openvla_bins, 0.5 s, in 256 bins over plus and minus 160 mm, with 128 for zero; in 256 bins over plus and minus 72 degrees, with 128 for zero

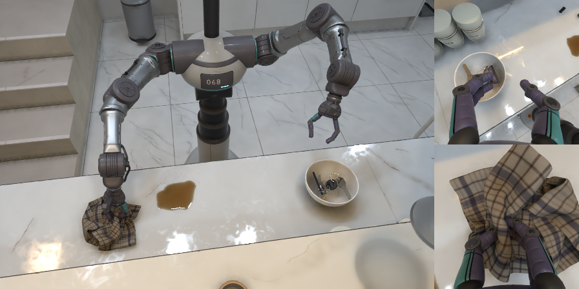R -283 208 918, -8 90 42, -100 -8 -2, 1, tips 0 -10 97, 8 2 98, -8 3 97. L 275 -20 876, -27 93 24, -91 -32 25, 34, tips 0 23 96, 8 -22 96, -8 -22 96. Camera 863, 0 -62 -78

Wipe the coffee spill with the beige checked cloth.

128 128 128 128 128 128 0 128 128 128 128 128 128 128 128 128 128 128 128 128 128 128 103 128 128 128 128 128 128 128 128 128
